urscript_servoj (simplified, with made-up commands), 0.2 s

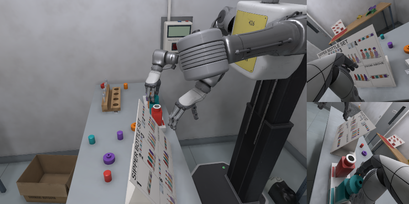R joints 13 44 -34 130 46 -70 2, 483 -171 148, -1 0 -100, 58 82 0, 44, tips 13 19 134, 26 79 135, 7 80 135, -11 44 64. L joints 83 42 -100 138 -137 98 -42, 403 139 207, 0 0 -100, -94 -34 0, 104, tips 9 10 133, 25 -112 135, 6 -113 135, -11 -113 131. Torso joints 861. Base. Camera 623 790 696, -12 -85 -51, -99 14 1
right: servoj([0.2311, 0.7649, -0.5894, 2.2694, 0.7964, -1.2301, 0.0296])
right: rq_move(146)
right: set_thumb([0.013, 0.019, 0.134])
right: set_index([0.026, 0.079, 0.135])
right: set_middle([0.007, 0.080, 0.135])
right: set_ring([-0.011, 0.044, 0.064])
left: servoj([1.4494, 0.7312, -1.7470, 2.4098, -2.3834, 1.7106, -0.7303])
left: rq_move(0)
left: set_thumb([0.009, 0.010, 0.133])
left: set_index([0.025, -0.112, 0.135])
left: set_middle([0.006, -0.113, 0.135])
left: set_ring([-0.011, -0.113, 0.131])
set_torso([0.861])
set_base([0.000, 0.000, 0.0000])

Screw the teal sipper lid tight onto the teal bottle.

right: servoj([0.1378, 0.5979, -0.6037, 2.3147, 0.3449, -1.3958, 0.4201])
right: rq_move(181)
right: set_thumb([0.014, 0.036, 0.131])
right: set_index([0.025, 0.072, 0.134])
right: set_middle([0.007, 0.071, 0.133])
right: set_ring([-0.011, 0.045, 0.061])
set_base([0.000, 0.000, -0.0002])
